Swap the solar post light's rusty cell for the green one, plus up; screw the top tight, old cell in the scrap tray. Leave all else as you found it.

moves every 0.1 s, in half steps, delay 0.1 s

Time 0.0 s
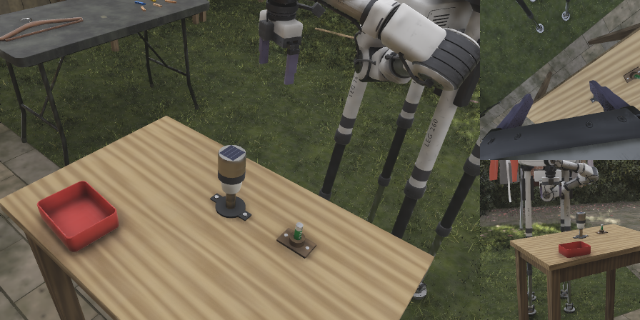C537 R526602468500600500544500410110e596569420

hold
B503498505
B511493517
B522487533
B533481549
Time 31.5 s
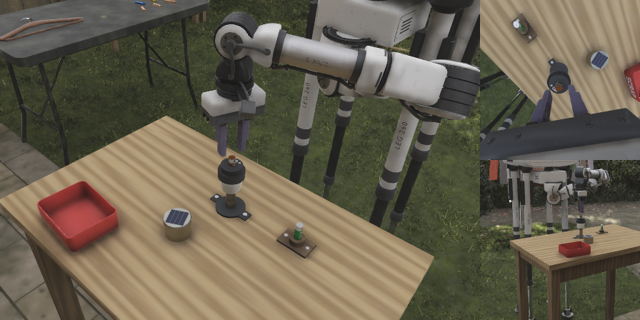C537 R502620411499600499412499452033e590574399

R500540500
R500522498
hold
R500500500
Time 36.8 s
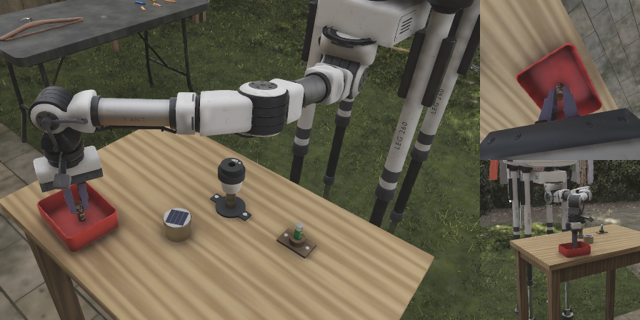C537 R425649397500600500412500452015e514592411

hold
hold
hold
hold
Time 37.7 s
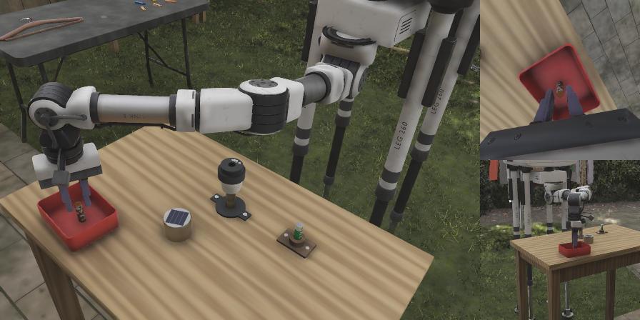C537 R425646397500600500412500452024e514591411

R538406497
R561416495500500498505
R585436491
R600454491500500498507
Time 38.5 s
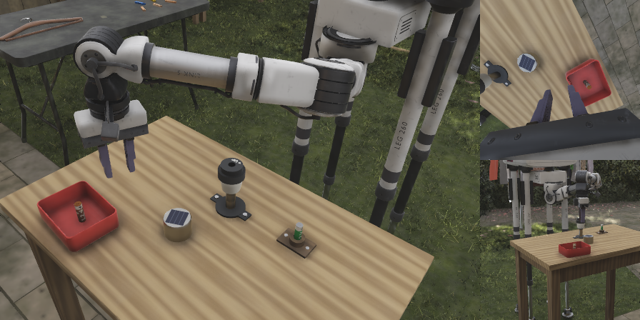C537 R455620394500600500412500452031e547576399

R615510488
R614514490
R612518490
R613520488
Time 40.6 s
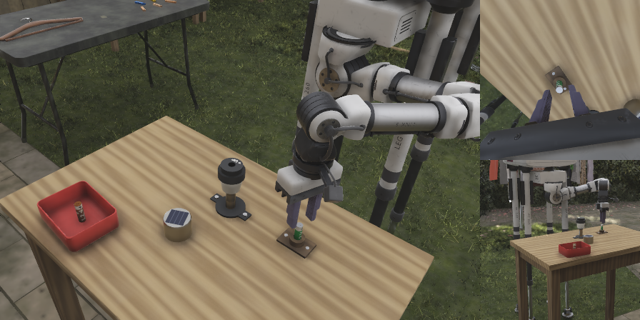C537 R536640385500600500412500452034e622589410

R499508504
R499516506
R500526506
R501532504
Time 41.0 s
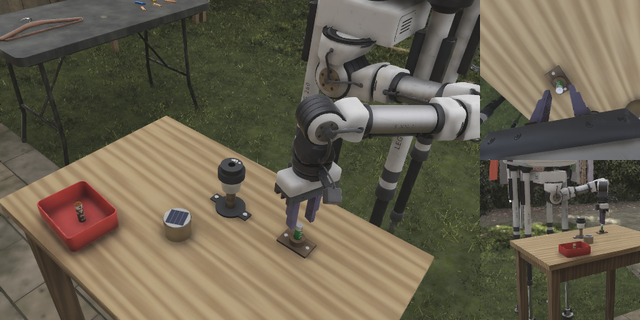C537 R536642386500600500412500452034e622590410

R500528502
R500522500
R500512500
hold
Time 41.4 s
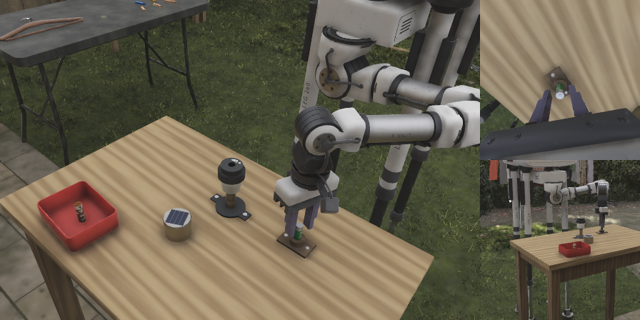C537 R536648386500600500412500452034e623593410

hold
R500500500500500500466
hold
hold
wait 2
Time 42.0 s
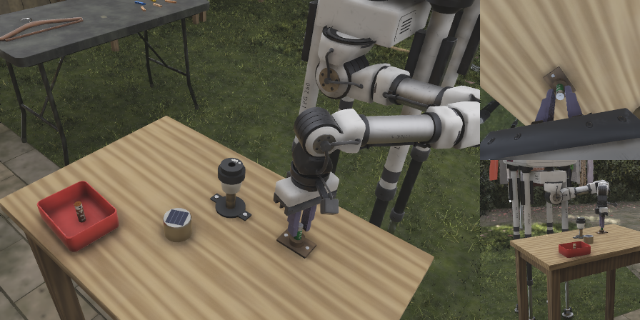C537 R536648386500600500412500452014e623593410

hold
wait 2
R500486500
R498468501
R490448508
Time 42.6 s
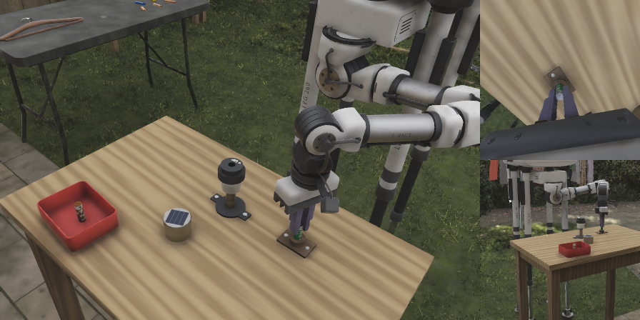C537 R536646386500600500412500452013e623592410

R480434515
R465420524
R455414532
R444412539
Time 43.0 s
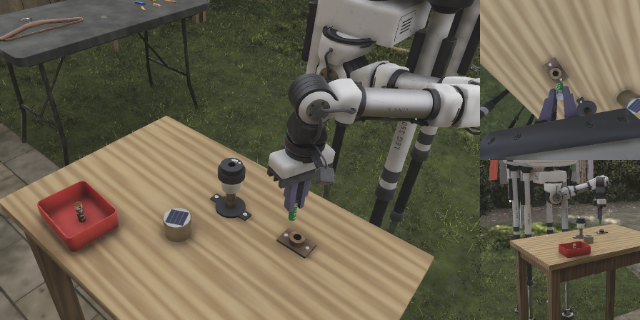C537 R530630391500600500412500452013e617582409

R444416541
R440418542
R437422544e438454486
R432430549
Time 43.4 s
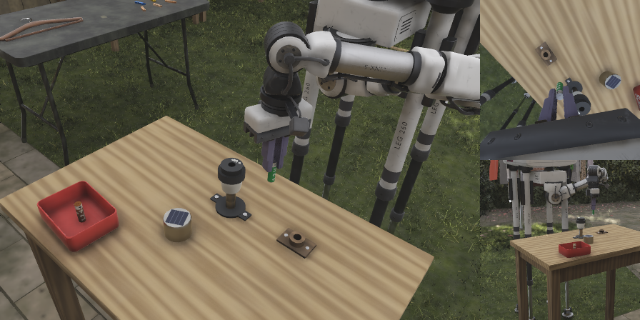C537 R520615398500600500412500452013e609574407

R431442550
R436468548
R446496540e445500482
R462534527e459538469
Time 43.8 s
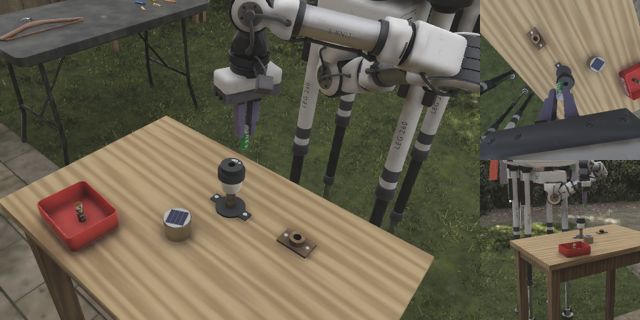C537 R505606409500600500412500452013e593565404

R475558516e474546471
R488558507
R495540503
R500522500
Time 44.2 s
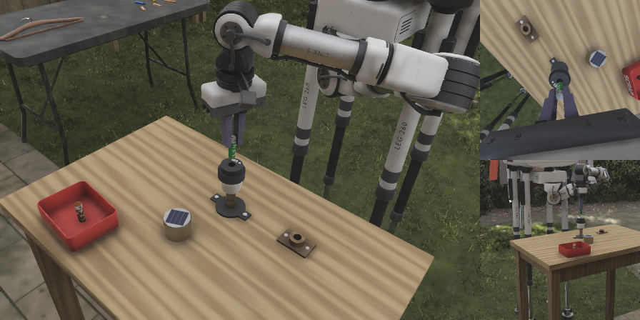C537 R502615411500600500412500452013e589571400

R500510498
hold
R500500500
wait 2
R502506500
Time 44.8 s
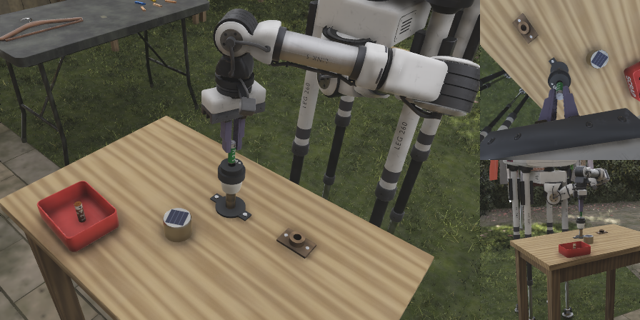C537 R502617411500600500412500452013e590573400

R502512500
R500516498
R500518498
R500526500
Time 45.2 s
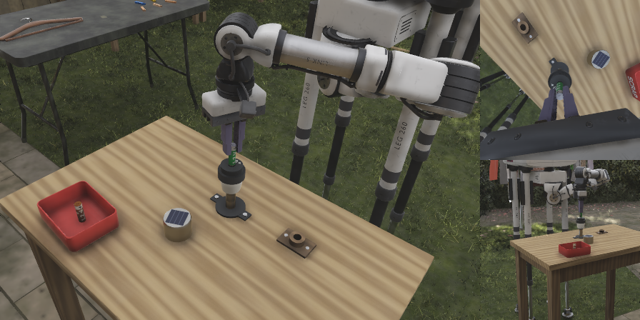C537 R502619411500600500412500452013e590573400

R500534500
R500532500
R500524500
R500512500
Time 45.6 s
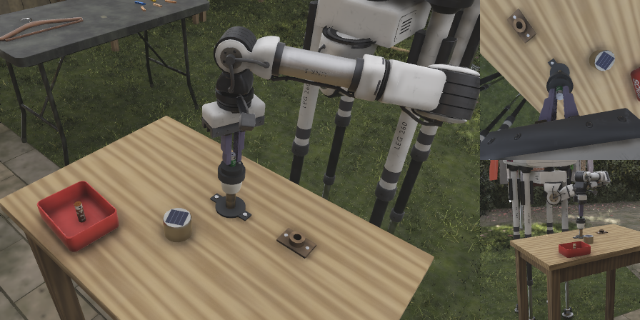C537 R502625411500600500412500452013e590576399

hold
hold
R500502500500500500517
hold
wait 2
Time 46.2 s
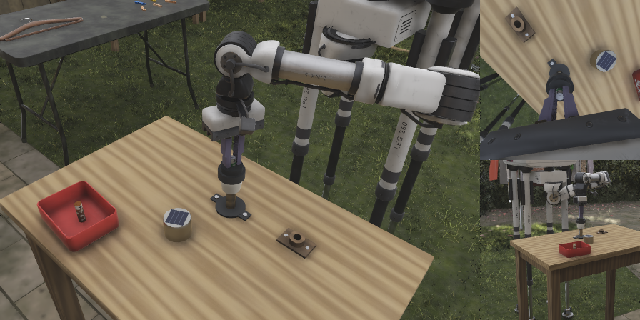C537 R502626411500600500412500452013e590576399

hold
hold
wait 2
R500484500
R500462500500500500517
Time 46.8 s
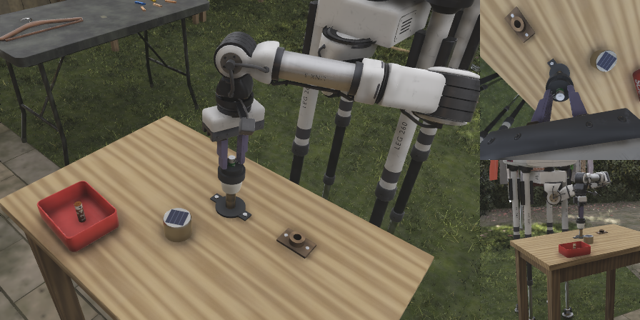C537 R502627411500600500412500452030e590576399

R495438497
R486428490500500500534
R468448479e463482499
R453480467500500500540
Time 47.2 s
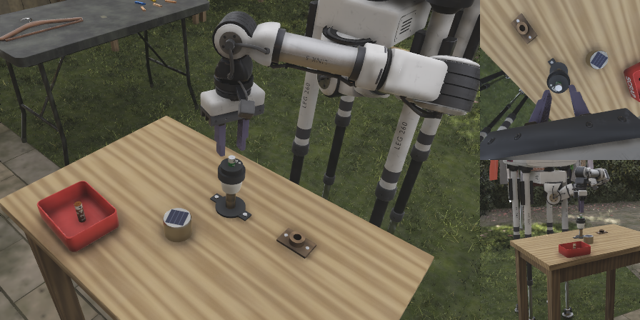C537 R501616410500600500412500452042e589571400

R437524455500500500534
R431554447500500500521
R431576449
R436586453
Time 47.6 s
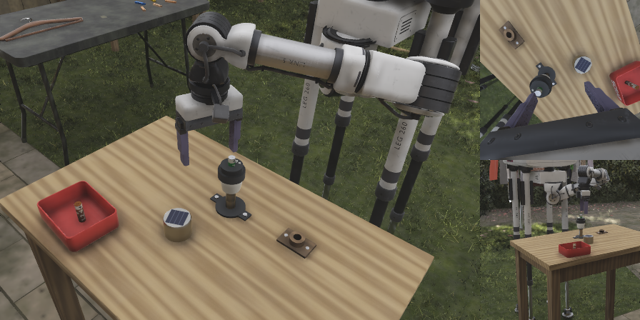C537 R489618402500600500412500452092e578573398

R443594458
R451592465
R469574477e472546487
R484552490e490534491
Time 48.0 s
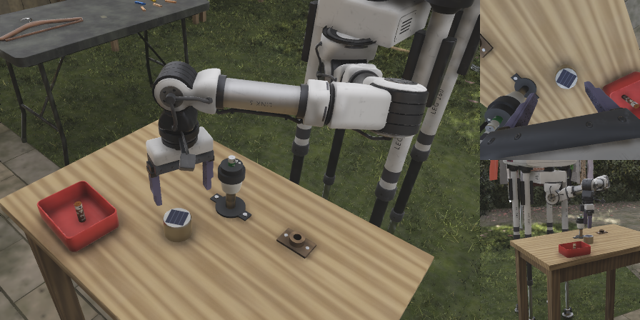C537 R477638393501600501412501452092e565584394

R495528495
R499512498
hold
hold
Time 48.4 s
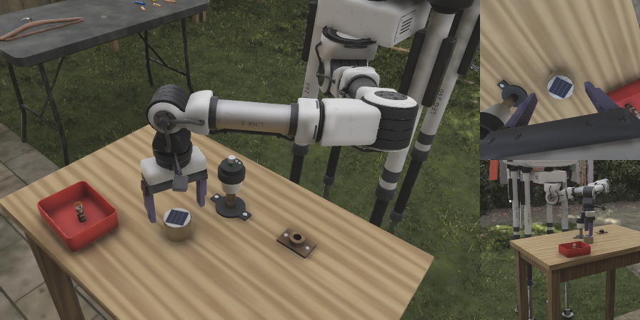C537 R475643392500600500412500452092e565586393

R500514500
R498528500500500500489
R498546500
R500552500500500500482
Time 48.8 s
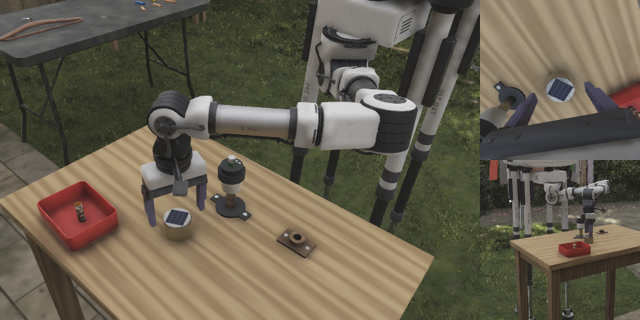C537 R475647392500600500412500452092e565587393

R500550500
R500538498
R500520500
hold
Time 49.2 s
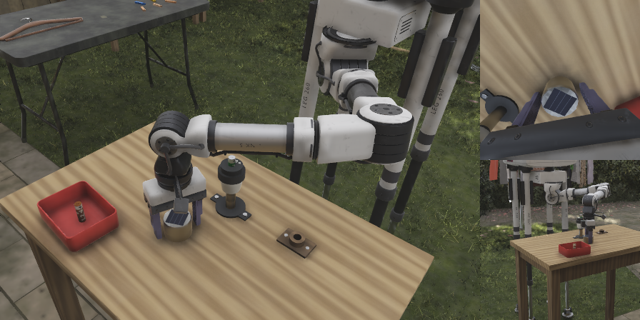C537 R475656392500600500412500452074e565592392

hold
R500500500500500500460
R500500500500500500460
R500500500500500500460
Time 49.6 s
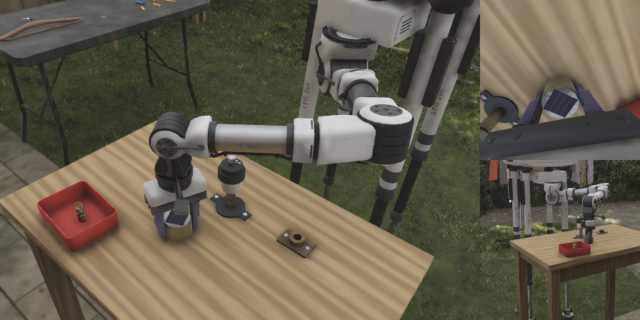C537 R475656392500600500412500452057e565592392

R500500500500500500490
R500500500500500500490
R500500500500500500490
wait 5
R500484500
R503466503
R514436510
R526414519
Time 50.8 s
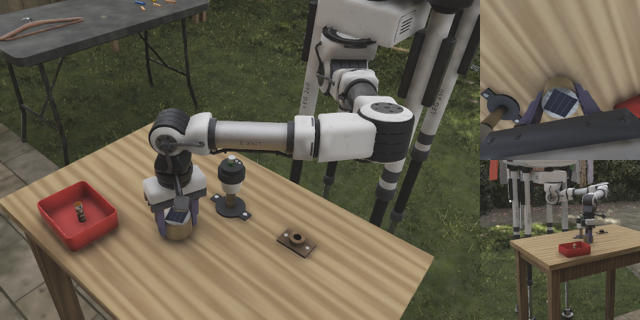C537 R476652392500600500412500452057e566589392

R535402525
R540402531
R543402532
R545404534e539458516
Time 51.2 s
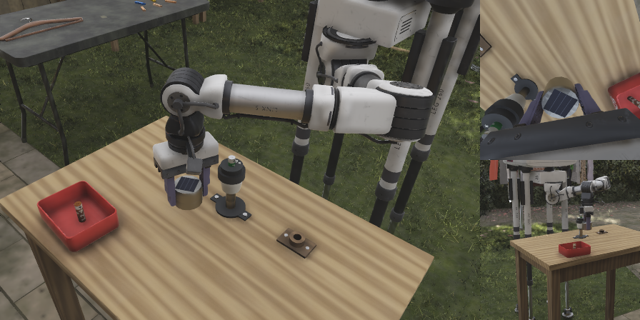C537 R482635397500600500412500452057e572581394

R548406537e539462518
R552412540
R554428541
R554448539
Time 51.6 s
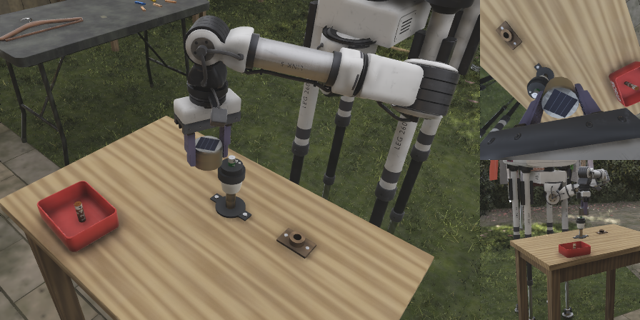C537 R492616404500600500412499452057e580572398

R543488532
R533524523
R519554513
R509566504
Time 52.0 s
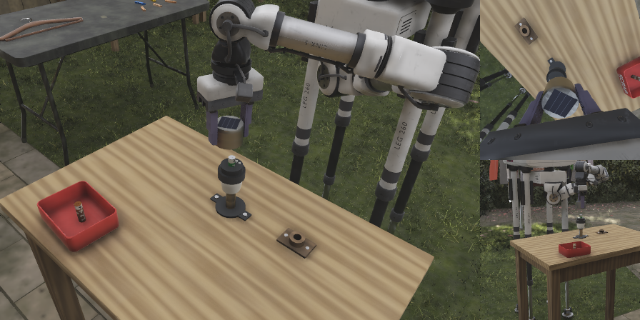C537 R501613411500600500412500452057e589571401

R502558500
R500542500
R500522500
R500510500e499510496
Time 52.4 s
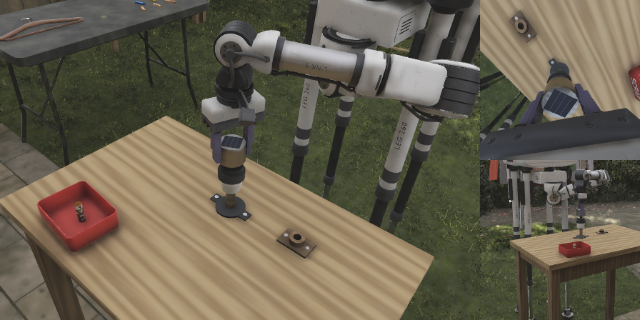C537 R502623411500600500412500452057e590574399

hold
R500500500
R500500500
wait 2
R500506500
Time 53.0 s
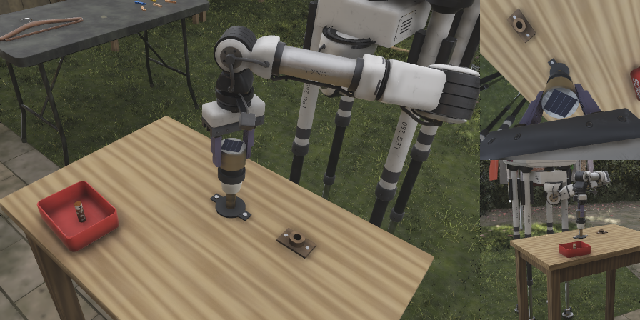C537 R502624411500600500412500452057e590575399

R500512498
R500516498
R500514498500504500500
R500508500500524500500
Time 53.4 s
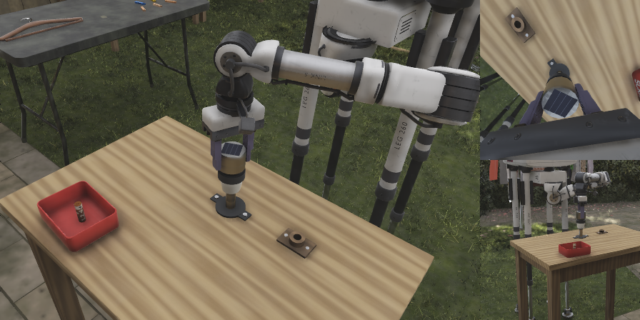C537 R502627411500600500412500453057e590577398

R498504500500548500500
R498504500500578500500
R498504500498602500500
R498504500498614500500e494526490
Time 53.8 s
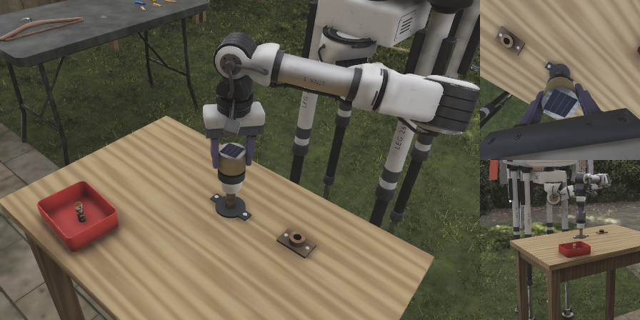C537 R502627411500600500400500500057e589582397

R498504500500616500500e497514495
R498502500500616500500e497508497
R498502500500618500500e500500500
R498502501500618500500
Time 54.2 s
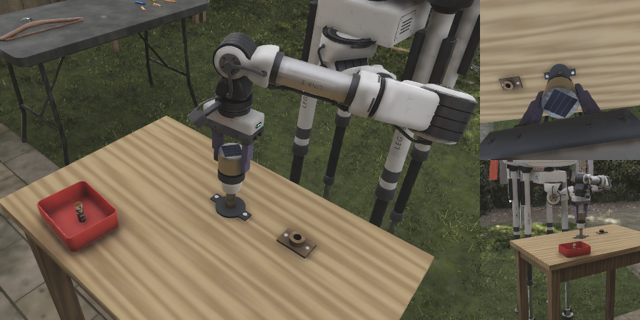C537 R502627411500600500431500572057e589583396

R498502501500616500500e500496500
R498502501500616502500e500500500
R500502500500616502500e503494503
R500502500498616500500e500502500
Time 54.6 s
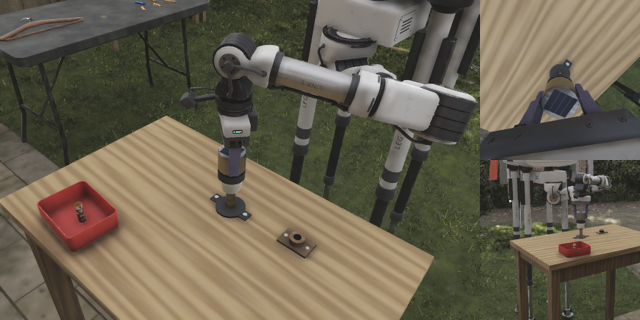C537 R502627411500600500505500600057e589584396

R500502502498614500500e499506498
R500502502498616500500e500498500
R500502502500616502500
R500502500500616502500e503494503
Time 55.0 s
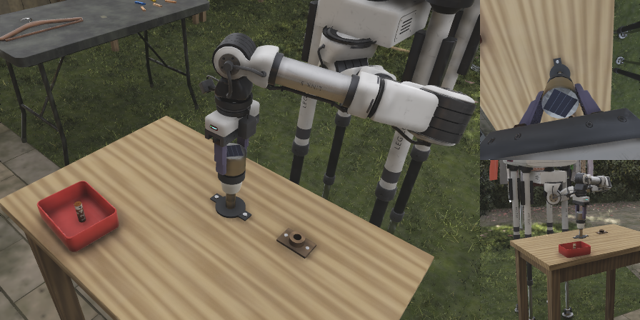C537 R502627411500600500575499566057e588585396

R500502500498616501500
R500502500498616501500e501494502
R500502500500616502500e504500501
R500502500500616502500e502502500
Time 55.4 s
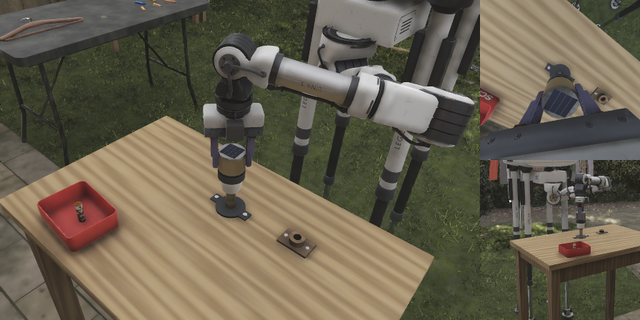C537 R502627411500600500600500491057e589584396

R500502500500614502500e504500501
R500502500500614502500
R500502500500616502500e506498501
R500502500500616502500e500504500
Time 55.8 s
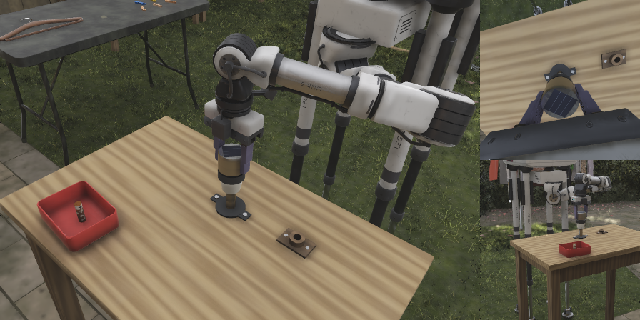C537 R502627411501600500570500429057e589585396

R500502500500608502510
R500502500500572500500
hold
hold
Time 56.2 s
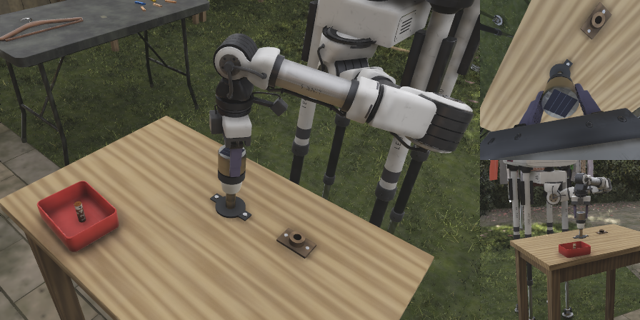C537 R502627411500600500516500401059e588587395

R500500500
hold
R500498500500492500500
R500500500500456500500
R500500500500416500500
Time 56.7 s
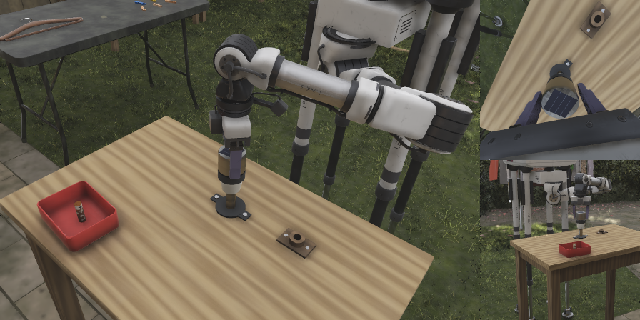C537 R502627411500600500520500402067e588586395

R500500500500394500500
R500500500500388500500e510452517
R500500500502388500500
R498500500501388502500
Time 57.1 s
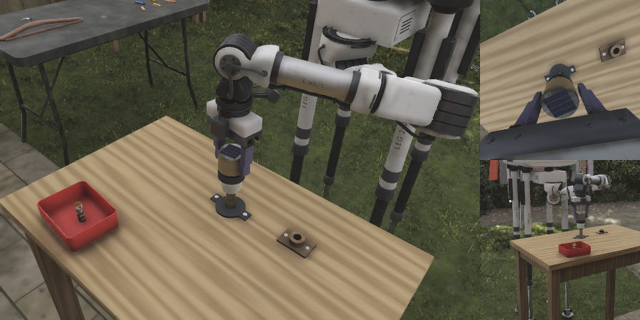C537 R502628411500600500580499440067e590577398

R500500500500388500500e507484506
R500500500500388500500e501490504
R498500500500388500500e499508496
R498500500500386500500
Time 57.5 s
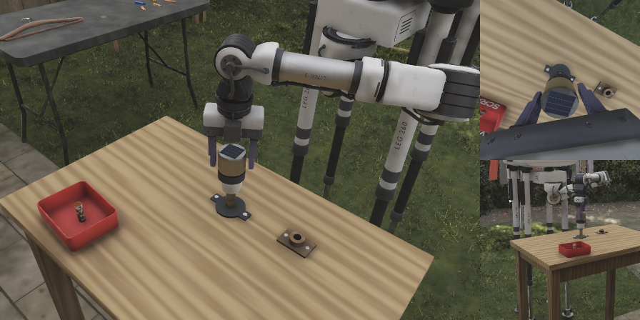C537 R502628411500600500599500514067e591575399

R500500500502386500500e500500500
R500500500502388500500e502498500
R500500500502388500500e501510496
R500500500500388500500e500500500
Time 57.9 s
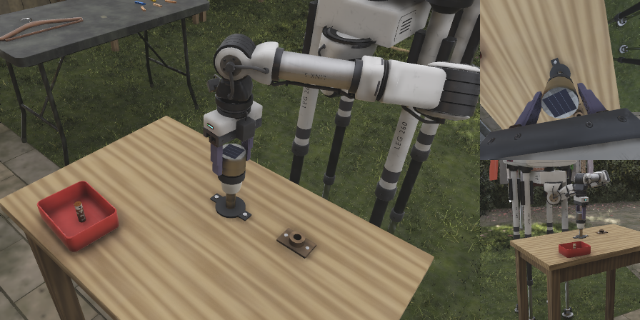C537 R502628411500600500567500574067e591575399

R500500500500388500500e500502500
R500500500500388500500e500500500
R500500500500388500500e499504498
R500500500500388500500e500500500
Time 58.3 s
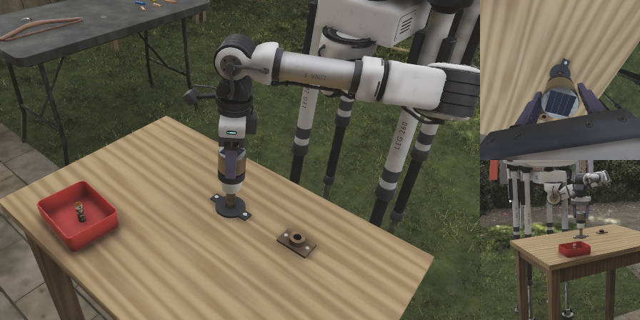C537 R502628411500600500495500600067e591575399

R500500500500388500500e501490504
R500500500500394500500e500500500
R500500500500430500500
hold
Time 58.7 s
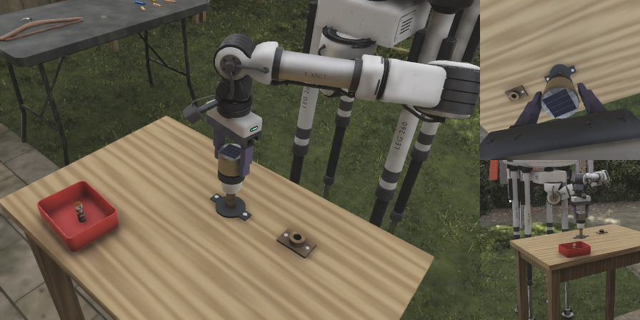C537 R502627411500600499427500568067e591574399

hold
R500500500500500500460
R500500500500500500460
R500500500500500500460
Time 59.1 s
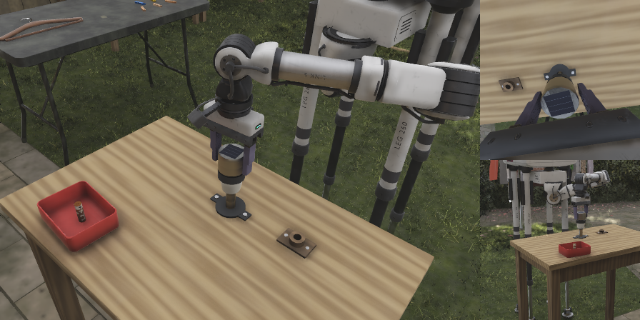C537 R502628411500600500419500558067e590574399

R500500500500500500460
R500500500500500500490
R500500500500500500490
R500500500500500500490
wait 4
R500500500500544500500
R500500500500588500500
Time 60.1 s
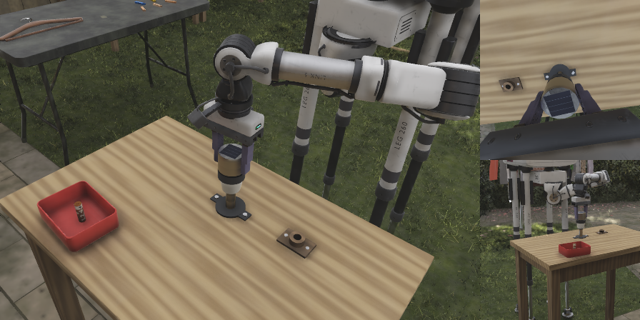C537 R502628411500600500419500559058e590575399

R500500500500612500500
R500500500500612500500
R500500500500612500500
R500500500500612500500e497514495
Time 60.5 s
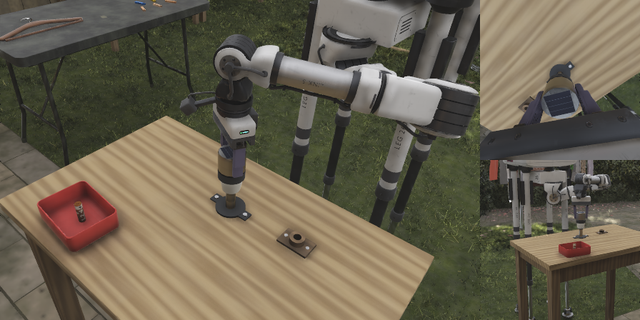C537 R502628411500600500473500596058e589582396

R500500500500612500500
R500500500500612500500e503492503
R500500500500612500500e502498500
R500500500498612500500e501490502
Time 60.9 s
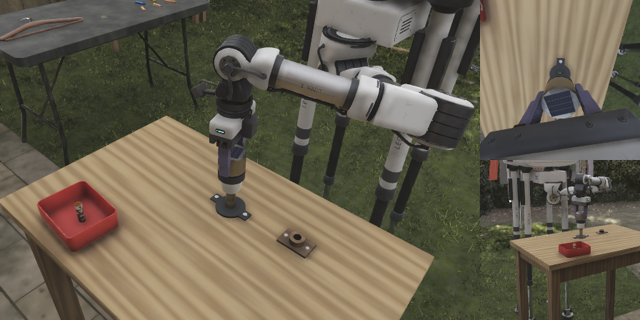C537 R502628411500600500549500587058e589585395

R500500500498614501500e502498500
R500500500500614502500e500502500
R500500500500612502500e501496502
R500500500500612502500
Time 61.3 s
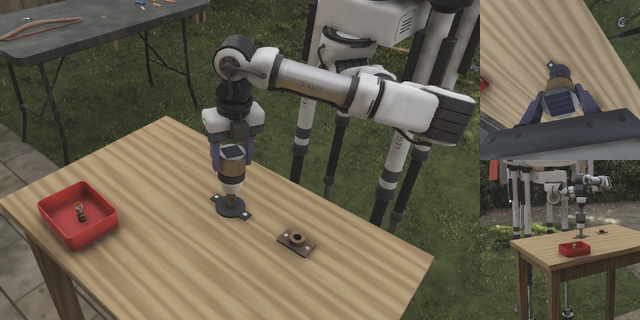C537 R502628411501600500596499526058e589584396

R500500500500612502500e503494503
R500500500500614502500
R500500500500612502500e503494503
R500500500500612502500e504500501
